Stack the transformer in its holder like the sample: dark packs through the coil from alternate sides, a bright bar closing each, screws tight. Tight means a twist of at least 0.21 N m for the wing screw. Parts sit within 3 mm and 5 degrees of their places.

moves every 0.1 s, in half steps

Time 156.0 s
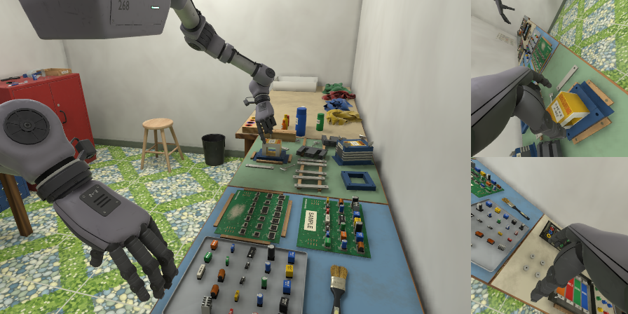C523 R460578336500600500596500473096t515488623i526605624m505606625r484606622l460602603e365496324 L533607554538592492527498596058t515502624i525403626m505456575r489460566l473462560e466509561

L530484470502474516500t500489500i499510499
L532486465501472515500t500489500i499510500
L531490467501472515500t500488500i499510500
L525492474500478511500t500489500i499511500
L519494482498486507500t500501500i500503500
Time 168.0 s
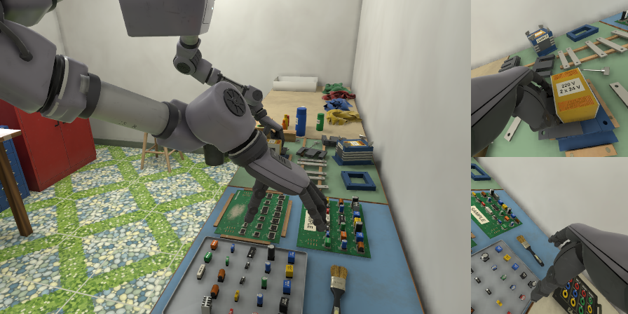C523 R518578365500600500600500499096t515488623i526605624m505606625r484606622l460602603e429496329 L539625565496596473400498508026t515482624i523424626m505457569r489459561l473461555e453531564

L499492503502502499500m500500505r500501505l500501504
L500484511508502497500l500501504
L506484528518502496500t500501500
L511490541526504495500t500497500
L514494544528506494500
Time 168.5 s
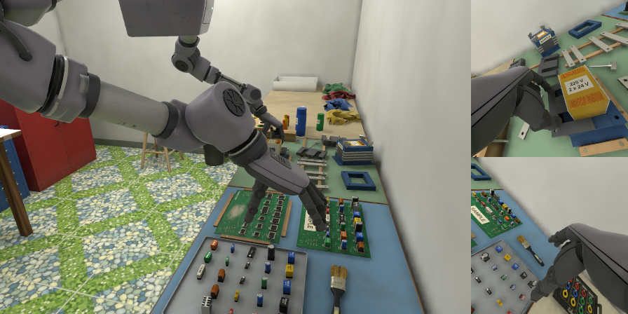C523 R518578365500600500600500499096t515488623i526605624m505606625r484606622l460602603e429496329 L540622570498599485401500510029t515486625i523425626m505457574r489460566l473462560e451529566

L513498542527504492500t500497500
L508514529519502495500
L502528510510502498500
L499524498
L498510494
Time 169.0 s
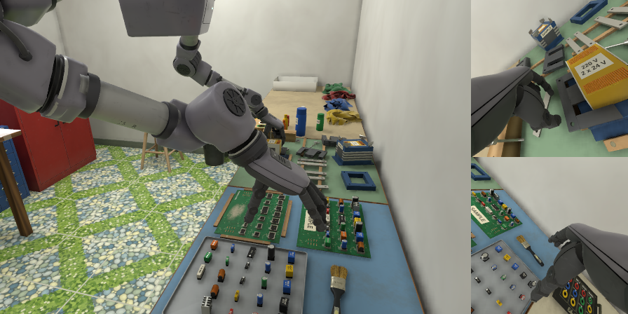C523 R518578365500600500600500499096t515488623i526605624m505606625r484606622l460602603e429496329 L542625577502600499401502513027t515483625i523425626m505457574r489460566l473462560e453533562

L495502487
L494500479
L493500469
L493500469
L492500473t501499500
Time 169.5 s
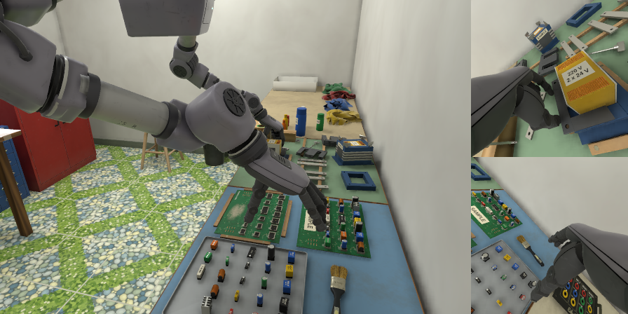C523 R518578365500600500600500499096t515488623i526605624m505606625r484606622l460602603e429496329 L541626571502600500401502513027t514483625i523425626m505457574r489460566l473462560e450534559

L494500483500502500500
hold
L501500497
hold
Lt501499499
hold
L499500496
Lt501500500
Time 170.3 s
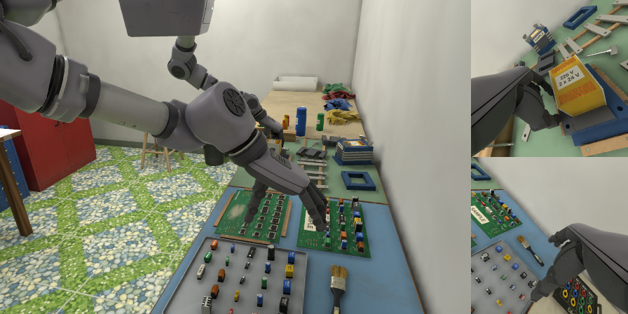C523 R518578365500600500600500499096t515488623i526605624m505606625r484606622l460602603e429496329 L540625569502600500401502514025t515482624i523425626m505457574r489460566l473462560e448535558

L499500496
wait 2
Lt501500501
L500500500
L503490508
L504478518
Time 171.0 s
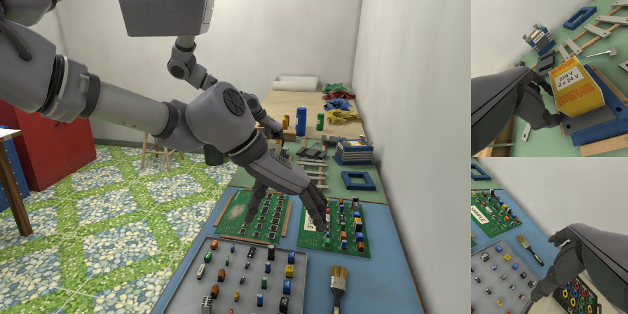C523 R518578365500600500600500499096t515488623i526605624m505606625r484606622l460602603e429496329 L540625569502600499401502514026t516482625i523425626m505457574r489460566l473462560e448534558

L504474518
L503478508t499500500
L500488500
hold
hold
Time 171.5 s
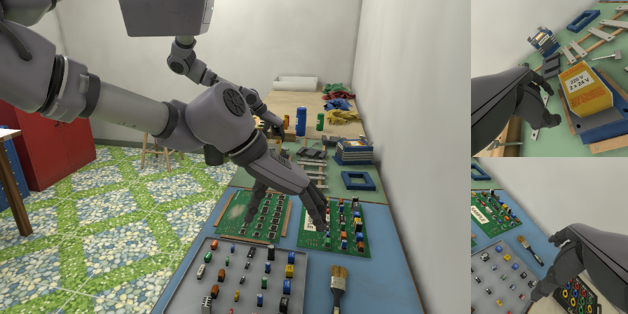C523 R518578365500600500600500499096t515488623i526605624m505606625r484606622l460602603e429496329 L541620571502600500401502514026t515482625i523425626m505457574r489460566l473462560e448531562

hold
Lt500501500i500498501
Lt500507501i501491502
Lt500518501i502482501
Lt500525499i502479499
Lt500523497i502480497
hold
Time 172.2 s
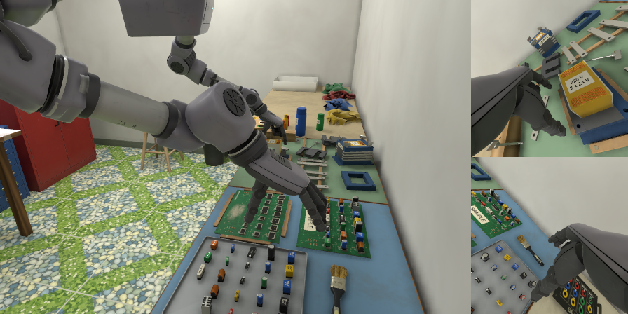C523 R518578365500600500600500499096t515488623i526605624m505606625r484606622l460602603e429496329 L541620571502600500401502514061t515505625i525402626m505457574r489460566l473462560e448531562

hold
hold
Lt500501500i500499500
hold
hold
hold
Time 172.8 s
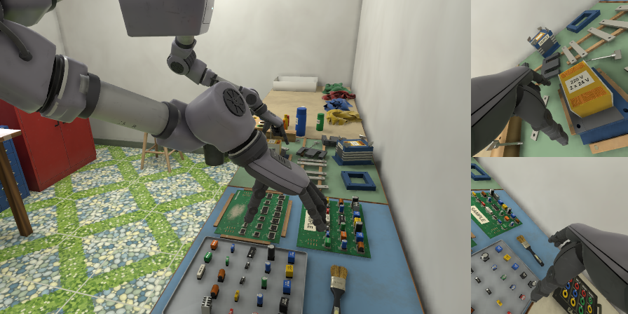C523 R518578365500600500600500499096t515488623i526605624m505606625r484606622l460602603e429496329 L541620571502600500401502514071t515512623i526395625m505457574r489460566l473462560e448531562

Lt500499500i500501500
Lt500496501i499505501
Lt500492501i499508501
Lt500490501i499509501
Lt500489500i499510500
Lt500490497i499510496
